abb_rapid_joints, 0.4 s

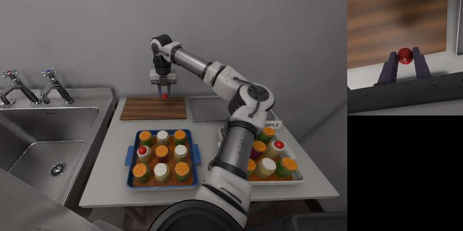R joints 14 101 -81 85 -80 100 -132, 730 273 111, 1 0 -100, 41 -91 0, 28. Torso joints 595. Base. Head 22 45. Camera 245 30 509, 66 26 -71, 37 -93 0
MoveAbsJ [14.4,100.6,-80.9,85.4,-80.3,99.7,-131.5], vmax, fine, tool0;
g_MoveTo 28.1;
Set_torso [595.1];
Set_base [0.0,0.0,0.0];
Set_head [22.0,45.0];

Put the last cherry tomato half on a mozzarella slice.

MoveAbsJ [28.4,102.7,-77.7,107.5,-73.7,97.4,-122.4], vmax, fine, tool0;
g_MoveTo 26.2;
